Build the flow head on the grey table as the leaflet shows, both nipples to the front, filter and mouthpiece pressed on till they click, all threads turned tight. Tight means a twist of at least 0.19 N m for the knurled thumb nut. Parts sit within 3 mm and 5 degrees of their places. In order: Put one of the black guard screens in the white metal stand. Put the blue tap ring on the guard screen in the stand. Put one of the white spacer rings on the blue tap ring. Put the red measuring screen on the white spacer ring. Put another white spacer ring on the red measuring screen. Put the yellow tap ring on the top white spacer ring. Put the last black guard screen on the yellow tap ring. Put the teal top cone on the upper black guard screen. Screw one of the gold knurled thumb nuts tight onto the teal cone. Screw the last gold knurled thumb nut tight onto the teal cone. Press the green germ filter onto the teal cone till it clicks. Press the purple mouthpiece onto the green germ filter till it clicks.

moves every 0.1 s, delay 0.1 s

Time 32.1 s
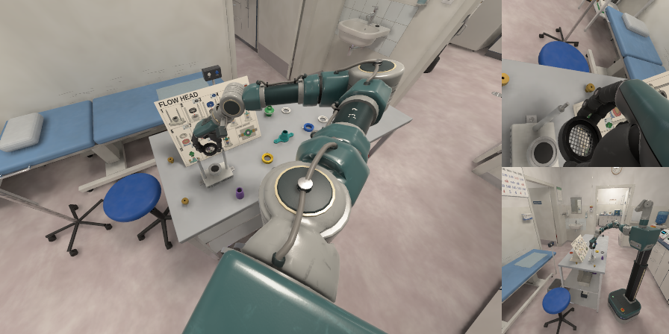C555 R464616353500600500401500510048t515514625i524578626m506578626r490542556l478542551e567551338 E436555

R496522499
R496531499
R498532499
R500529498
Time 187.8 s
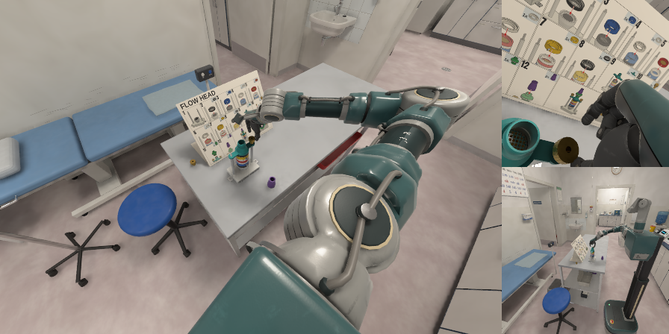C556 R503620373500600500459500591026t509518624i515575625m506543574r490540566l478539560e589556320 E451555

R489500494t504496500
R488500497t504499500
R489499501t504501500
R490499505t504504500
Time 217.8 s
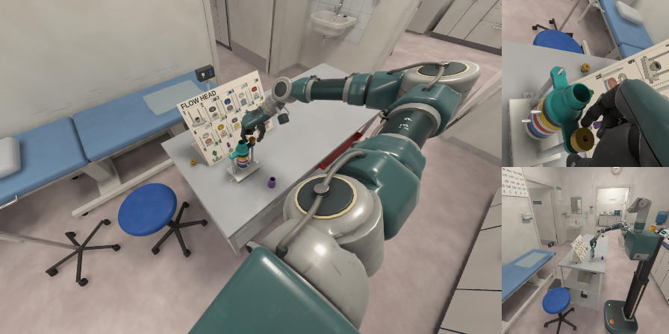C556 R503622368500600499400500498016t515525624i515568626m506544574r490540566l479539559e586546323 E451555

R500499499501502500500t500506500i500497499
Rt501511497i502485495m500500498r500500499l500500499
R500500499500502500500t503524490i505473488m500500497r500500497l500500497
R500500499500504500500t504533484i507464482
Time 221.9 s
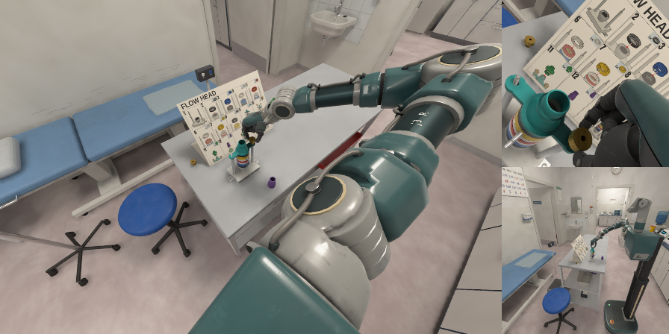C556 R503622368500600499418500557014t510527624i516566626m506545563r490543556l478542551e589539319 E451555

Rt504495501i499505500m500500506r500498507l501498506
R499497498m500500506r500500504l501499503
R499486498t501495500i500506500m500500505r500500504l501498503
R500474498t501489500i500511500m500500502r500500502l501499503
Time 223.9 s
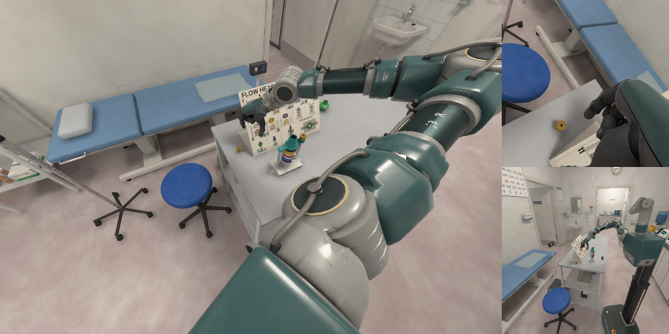C556 R503609368500600499418500557040t515508624i515585626m506543574r490540566l479539559e587536316 E451555

B512533558
B509526545
B506517530
B503507514
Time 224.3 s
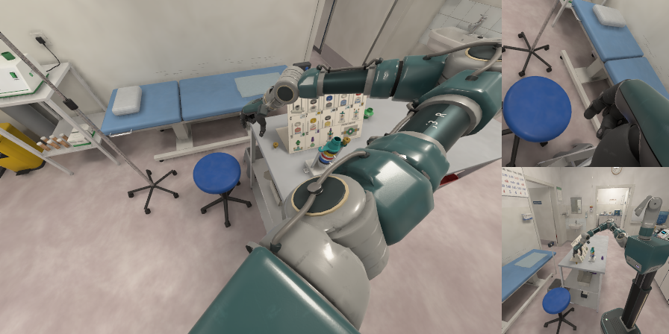C556 R504609368500600499418500557040t515508624i515585626m506543574r490540566l479539559e591535315 E451555

hold
hold
hold
hold
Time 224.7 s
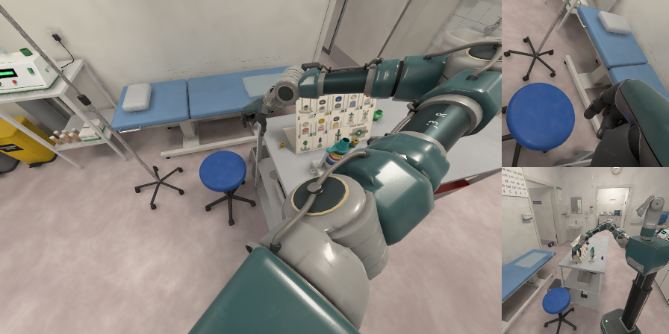C556 R503609369499600499418500558040t515508624i515585626m506543574r490540566l479539559e591535315 E451555

hold
hold
hold
hold
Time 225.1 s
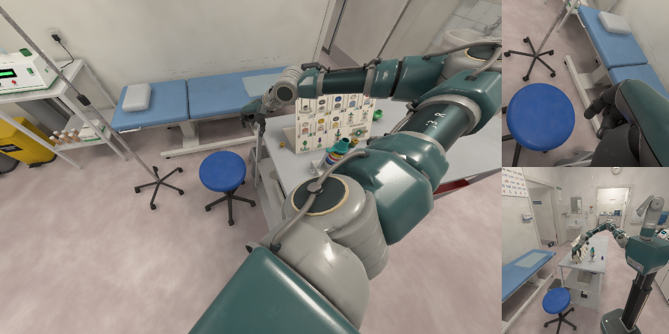C556 R503609368500600499418500557040t515508624i515585626m506543574r490540566l479539559e591536315 E451555

E494500
E471500
R499499498 E439500
E408500
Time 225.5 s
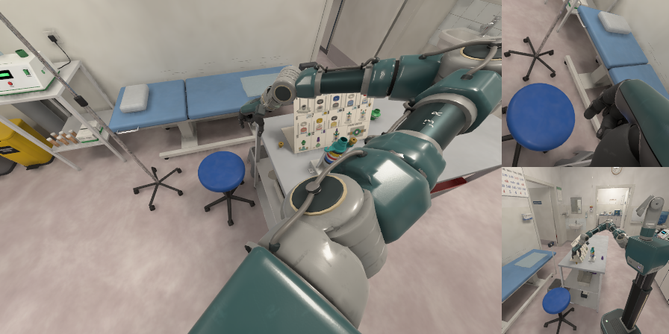C556 R496609368500600499415500553040t515508624i515585626m506543574r490540566l479539559e587536320 E448555

E391499
E395499
E419499
hold
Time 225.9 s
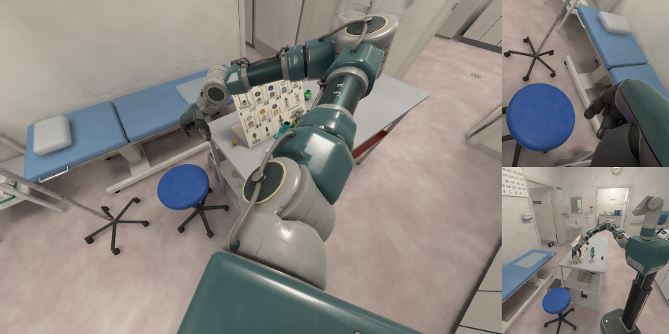C555 R441609354500600499401500514040t515508624i515585626m506543574r490540566l479539559e543536347 E424555

hold
hold
hold
hold
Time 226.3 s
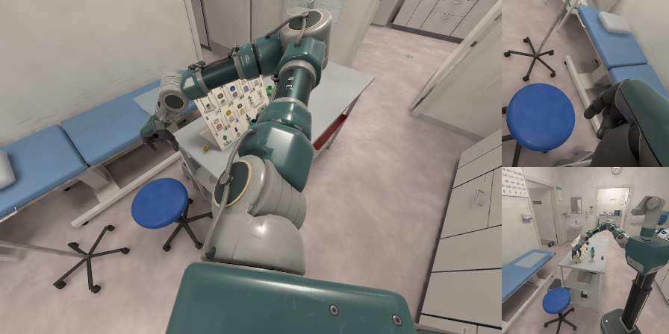C555 R427609346500600499400500502040t515508624i515585626m506543574r490540566l479539559e530536351 E417555

hold
hold
R502503503500508500500
R504507508500518500500
R506511513500528500500
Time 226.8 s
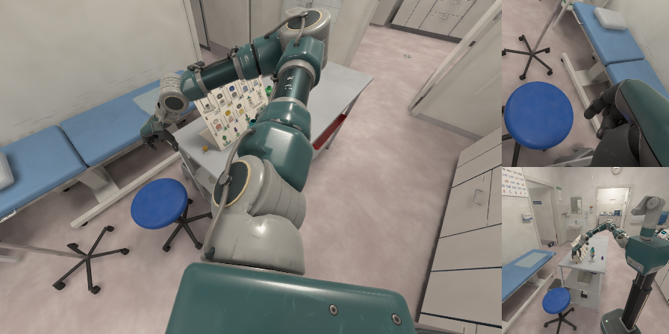C555 R428610348500600499401500514040t515508624i515585626m506543574r490540566l479539559e530535351 E417555

R507513516500534500500
R507514517501538500500
R507513518501539500500
R507513518500539500500
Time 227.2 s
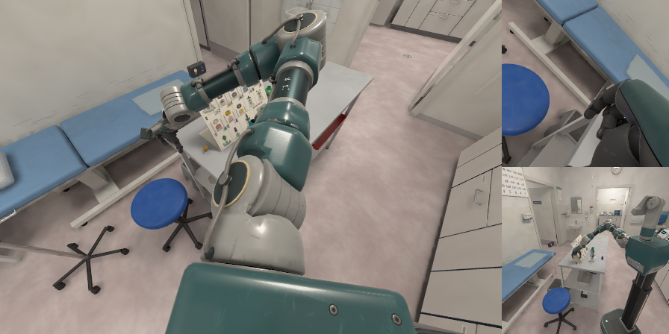C555 R430616356500600499420500560040t515508624i515585626m506543574r490540566l479539559e527538353 E417555

R507514519500538500500
R507515518500538499500
R508515518501539499500
R508515518501539499500
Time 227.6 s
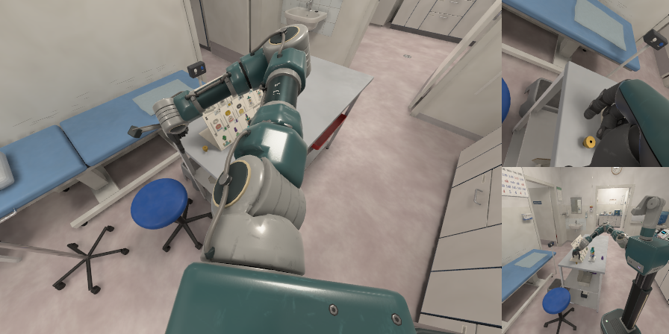C555 R433622364499600500463500593040t515508624i515585626m506543574r490540566l479539559e520544355 E417555

R507515518500538499500
R507514518500538499500
R508514518500539499500
R508514518500539499500
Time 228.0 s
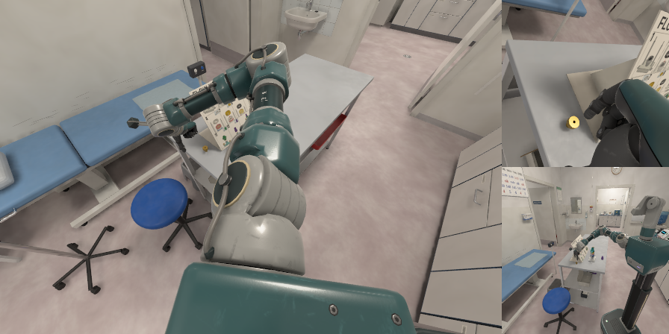C555 R436628372499600500517500599040t515508624i515585626m506543574r490540566l479539559e511553357 E417555

R508514518500538500500
R508514518500538500500
R508514518500538499500
R508514518500538499500
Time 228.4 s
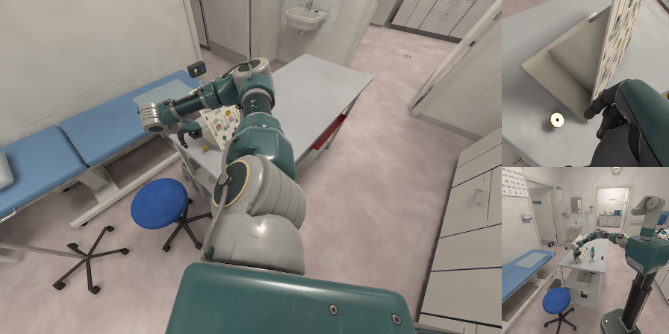C555 R439634380500600500566500575040t515508624i515585626m506543574r490540566l479539559e502561357 E417555

R507514519500538500500e475514497
R508516519500538500500e475513496
R507517518500536500500e476518494
R507519513500528499500e480518493
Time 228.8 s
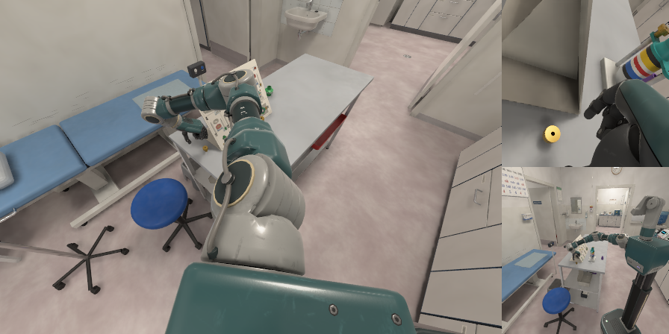C555 R442641388500600500595500531040t515508624i515585626m506543574r490540566l479539559e493567355 E417555

R505519508501519500500
R503513504501511500500
R502507501500506500500
R502502500
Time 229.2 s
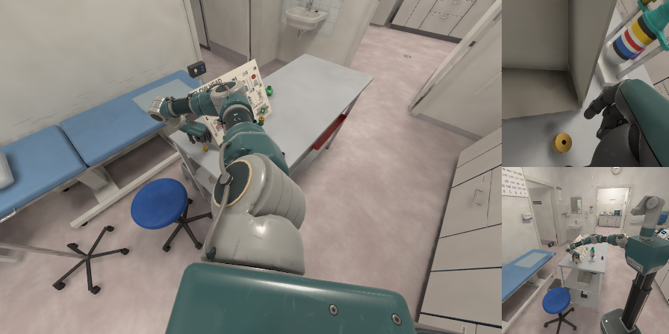C555 R444647391500600500599500511040t515508624i515585626m506543574r490540566l479539559e488571353 E417555

hold
R501499499
hold
R501500499t500503500i500498500
R502505499t500505500i500493500
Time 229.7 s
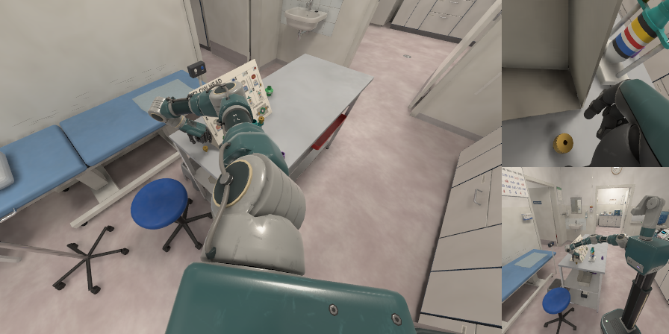C555 R444647391500600500599500511040t515509624i515585626m506543574r490540566l479539559e488572353 E417555

R503511499i500491500
R502515499t500504500i500496500
R502517499t500504500i500496500
R502517499
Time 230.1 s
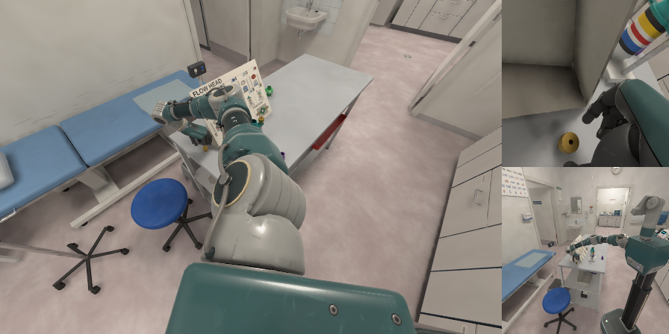C555 R444653391500600500599500511031t515514624i515577626m506543574r490540566l479539559e486574352 E417555

R502515498t500504500
R501510498i500496499
R502506498i500500499
R502502499i500501500
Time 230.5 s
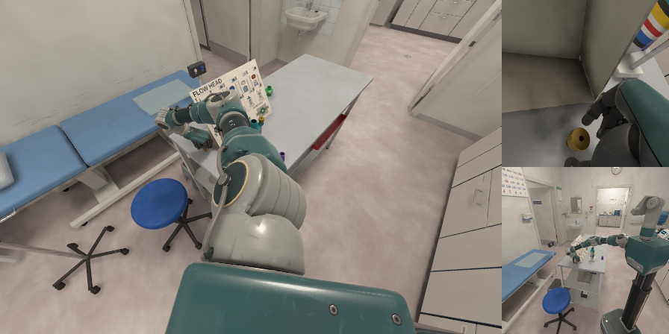C555 R444658391500600500599500511025t515518624i515573625m506543574r490540566l479539559e485577351 E417555

hold
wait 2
R500500498t500505500i500494500
Rt500511500i500489500
Rt499512500i500487500
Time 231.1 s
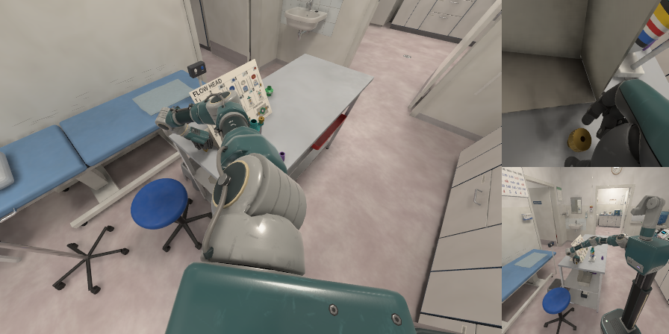C555 R444659391500600500599500511022t515520624i515573626m506543574r490540566l479539559e485577351 E417555

Rt500511500i500494500
Rt500501500i500499500
Rt501502498i501494498
Rt501506498i502489497m500500497r500500498l500501498
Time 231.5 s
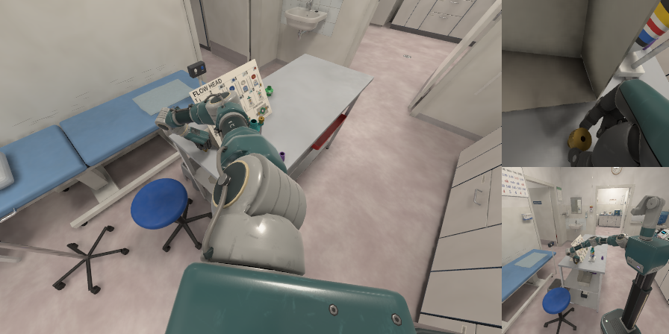C555 R444659391500600500599500511011t515528625i515566626m506543574r490540566l479539559e485577351 E417555

Rt501511497i502487496r500500497l501500497
Rm500500497l501501497
R502499499t500512497m500500497r500500497l501501497
Ri501490497m500500497r500500497
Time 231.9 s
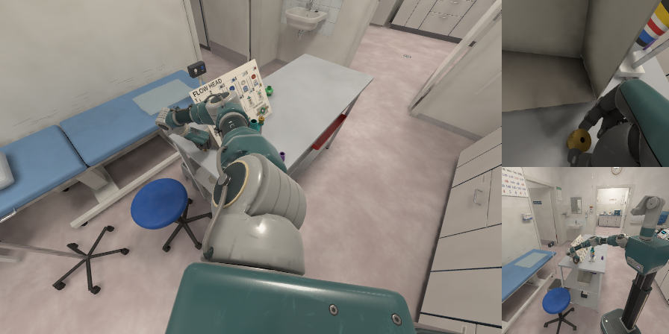C555 R444659391500600500599500511010t515528624i516563625m507543571r490540563l479539556e485577351 E417555

Rm500500497l500500498
Rt501512497m500500497r500500497l500500498
hold
R502490498500498500500m500500497r500501497l500501498
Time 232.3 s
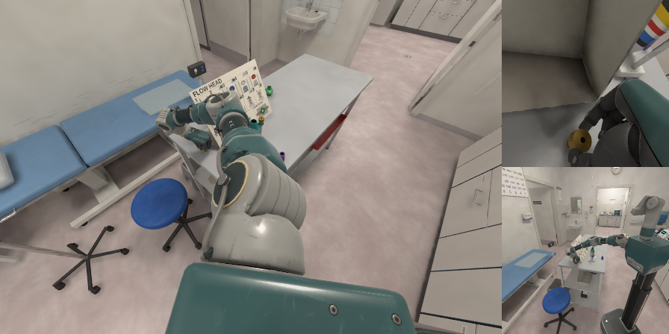C555 R445659391500600500599500511010t515528624i515563625m507543567r490540559l479540554e485577351 E417555

R504476498500495500500
R510464498501486501500m500500497l500501498
R518461496501474501500m500501498r500501499
R523466495500465500500
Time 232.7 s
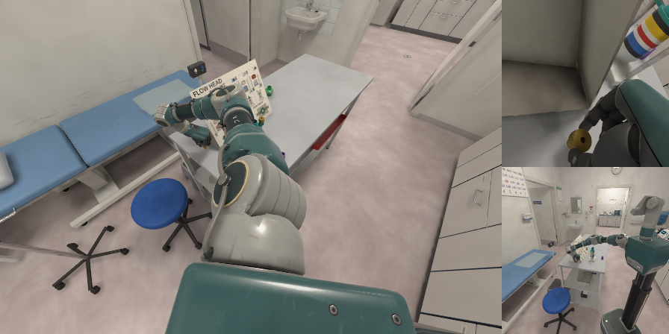C555 R447649391500600500597500525010t515528624i515563625m507544564r490541557l478541551e496567355 E417555

R525474494500462499500
R524480494500461500500m500501499r499501499l500501500
R523482494499461500500
R523482494499461500500
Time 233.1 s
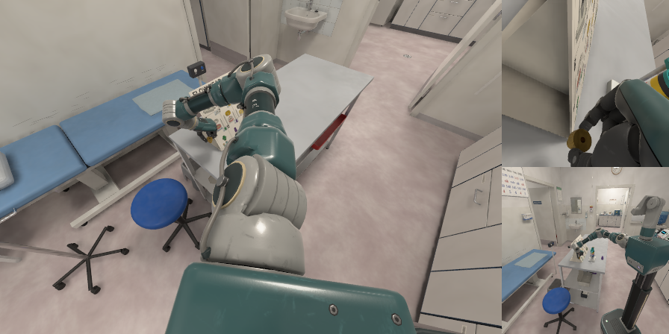C555 R456639389500600501570500571011t515528624i515563625m507545563r490542556l478542551e513551356 E417555

R524483494500462500500e539458490
R525482494500462500500e541457485
R524482494500462501500
R524482495500461501500
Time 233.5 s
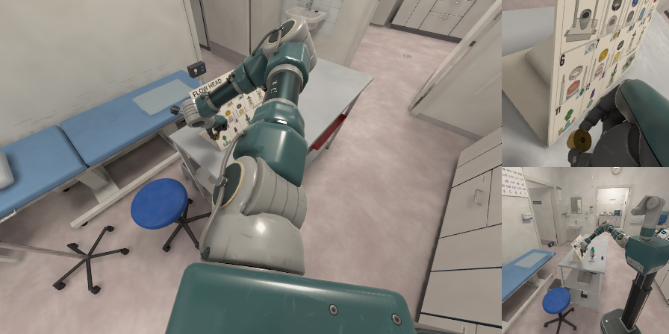C555 R466632387500600500522500598011t515528624i515563625m507545562r489542556l478542551e529533351 E417555

R523482494500461500500
R524482494500462500500
R524482495500462501500
R523482495500461501500
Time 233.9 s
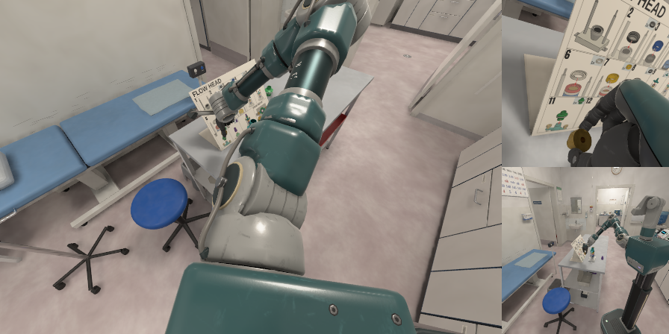C555 R475625385501600500467500594011t515528624i515563625m507545562r489542556l478542551e540516340 E417555

R522482496500461501500
R522483496500462501500
R522483496500462501500
R523484496500461500500
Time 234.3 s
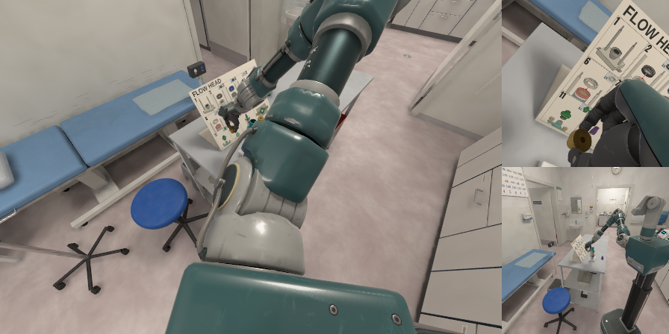C555 R484618383500600501422499563011t515528624i515563625m507545562r489542556l478542551e542506332 E417555

R523485496499461500500
R520491496499466500500
R515500497499475500500
R509505498500484500500
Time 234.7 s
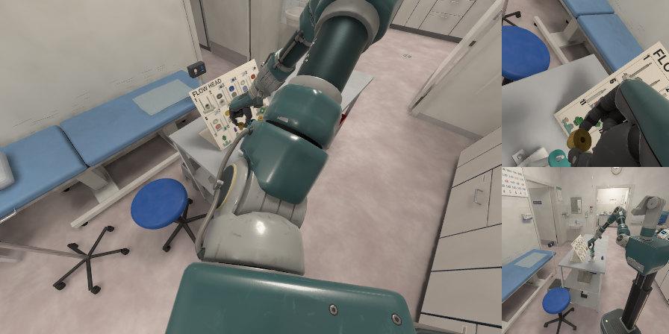C555 R494613382500600500401500517011t515528624i515563625m507545562r489542556l478542551e541504331 E417555

R504505499500491500500
R501502499500496500500
hold
hold
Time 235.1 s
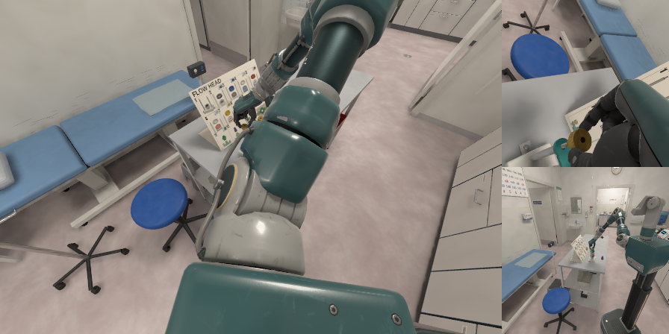C555 R496615381500600500400500505011t515528624i515563625m507545562r489542556l478542551e541506332 E417555

hold
R499499499500500500500
R499500499
R499502499
R499504499
R499504500
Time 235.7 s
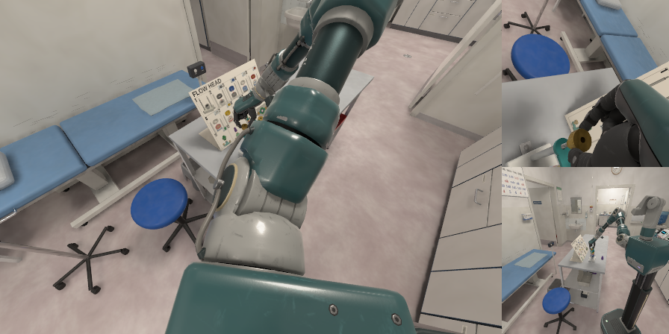C555 R495615381500600500400500505011t515528624i515563625m507545562r489542556l478542551e541507333 E417555

hold
R499501499
hold
hold
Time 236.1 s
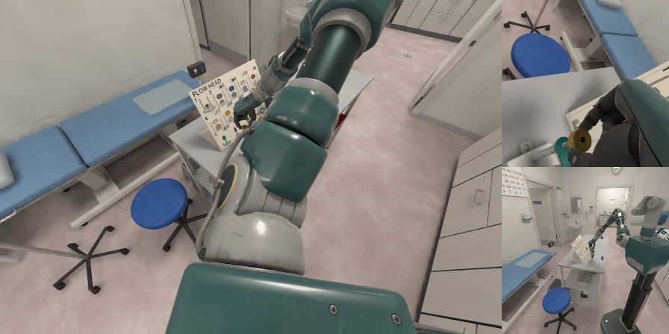C555 R495617382500600500400500505011t515528624i515563625m507545562r489542556l478542551e541507334 E417555

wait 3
R499499499
R498499499
hold
R498500499
hold
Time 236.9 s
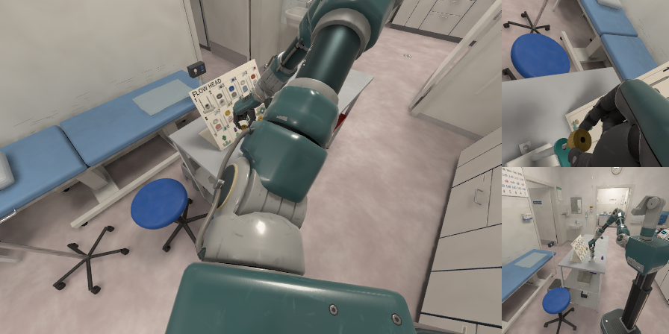C555 R495617382500600500400500505011t515528624i515563625m507545562r489542556l478542551e541507334 E417555

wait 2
R501499498
R502500498
R501502498
R500504499
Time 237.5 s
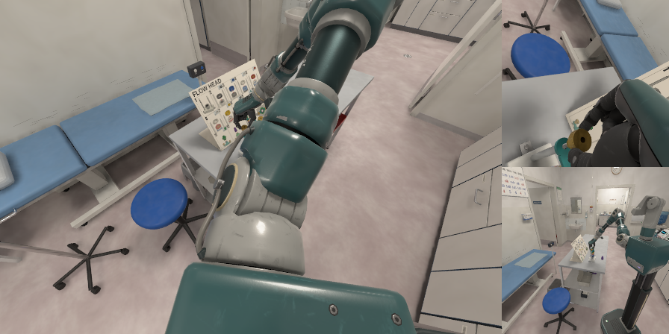C555 R495617382500600500400500505011t515528624i515563625m507545562r489542556l478542551e541508334 E417555

R499505499
R499505499
R499506499
R499506499
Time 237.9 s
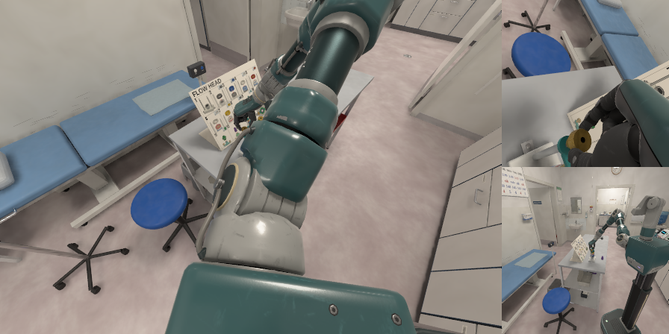C555 R495619382500600500400500505011t515528624i515563625m507545562r489542556l478542551e542509335 E417555

R499505499
R499499499
R499498500
hold
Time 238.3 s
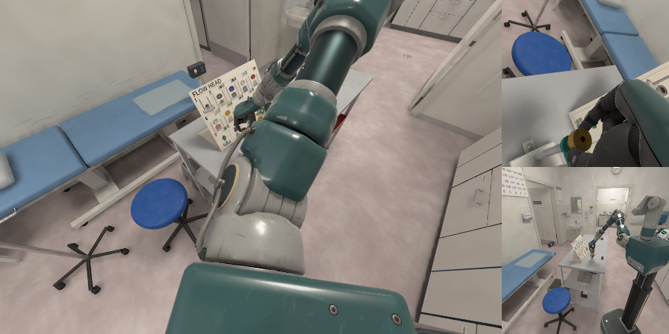C555 R495620382500600500400500505011t516528624i515563625m507545562r489542556l478542551e541510335 E417555

hold
hold
hold
R500500500500507500500
R500500500500515500500
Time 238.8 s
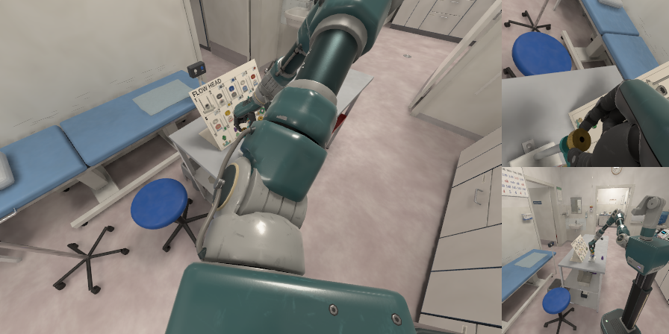C555 R495620382500600500400500508011t516528624i515563625m507545562r489542556l478542551e542509335 E417555

R500500500500519500500
R500500500500520500500
R500500500500520499500
R501500500500519499500
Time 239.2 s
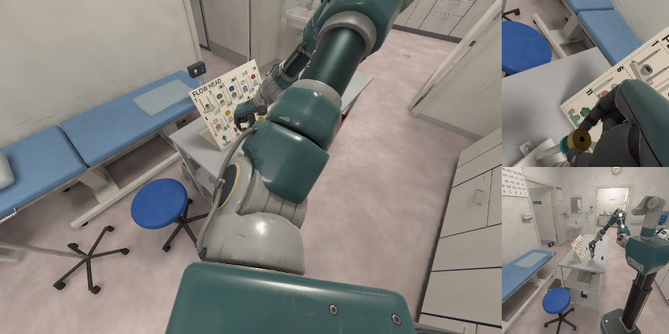C555 R495620382500600499406500535011t516528624i515563625m507545562r489542556l478542551e544508332 E417555

R501500500501519500500
R501500500501519500500
R501500500500519500500
R500500500500519500500
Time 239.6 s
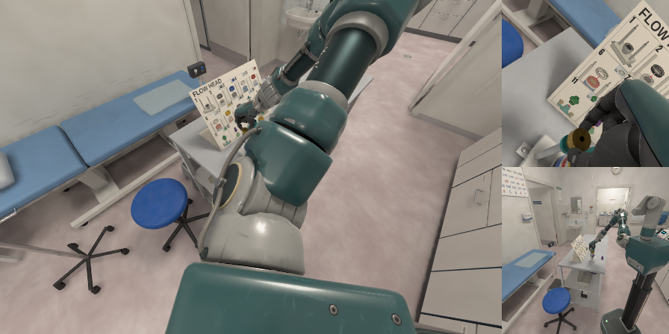C555 R496620382500600500419500558011t516528624i515564625m507545562r489542556l478542551e548508330 E417555

R501500500500519499500
R501500500500519499500
R501500500501519499500
R501500500501518500500
